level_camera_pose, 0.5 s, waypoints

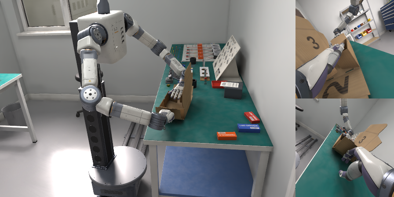R 53 730 1161, 15 89 42, 28 -45 85, 33, tips 15 23 124, 24 71 126, 6 71 125, -10 40 66, -21 39 60. L 136 758 1466, -29 85 -45, 22 51 83, 29, tips 53 -104 75, 27 -144 97, 4 -153 102, -18 -145 97, -40 -123 85. Base. Camera 764, -2 44 90, 100 6 0
R513682540515589542528455585033t500500500i500500500m500500500r500500500l500500500 L534689616471585455522551583029t500500500i500500500m500500500r500500500l500500500 B500500500

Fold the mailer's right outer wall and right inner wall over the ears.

R516677549521575563524433571034m501501500l501500500 L533692617470585456521551583029t498500501i500501500l499501501
